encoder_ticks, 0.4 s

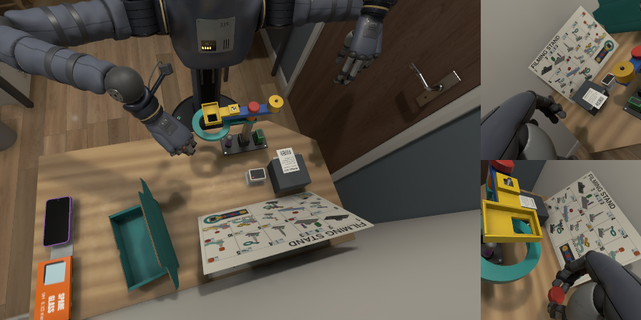R joints 117 62 -104 122 96 -57 18, 466 -169 193, 0 0 -100, 72 69 0, 18, tips 16 30 124, 24 64 125, 7 62 125, -10 42 56, -22 41 51. L joints 120 79 -71 123 105 -93 29, 380 299 333, 0 0 -100, -94 35 0, 56, tips 15 -11 124, 24 -82 126, 6 -82 125, -10 -40 66, -21 -39 60. Torso joints 576. Base. Camera 750 -140 784, -33 20 -92, 24 96 12
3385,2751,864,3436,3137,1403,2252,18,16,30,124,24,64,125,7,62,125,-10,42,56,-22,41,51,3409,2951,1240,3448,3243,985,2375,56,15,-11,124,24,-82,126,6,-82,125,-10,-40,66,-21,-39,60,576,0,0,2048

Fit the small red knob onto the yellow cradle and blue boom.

3440,2644,954,3333,3296,1321,2165,4,17,46,119,22,56,123,6,53,121,-10,43,56,-21,41,51,3409,2952,1240,3447,3243,984,2375,56,15,-10,124,24,-83,126,6,-82,125,-10,-40,65,-21,-39,60,576,0,0,2048
